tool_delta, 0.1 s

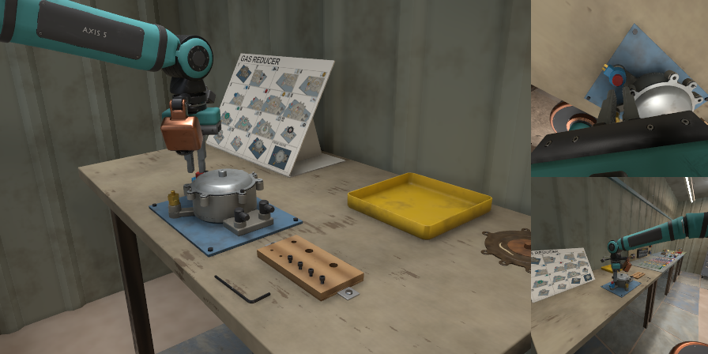R -160 300 921, 0 100 -1, 100 0 -9, 13. Base. Camera 383, -2 34 94, 100 5 0

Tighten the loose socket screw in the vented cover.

R484503500500500500500 B500500500
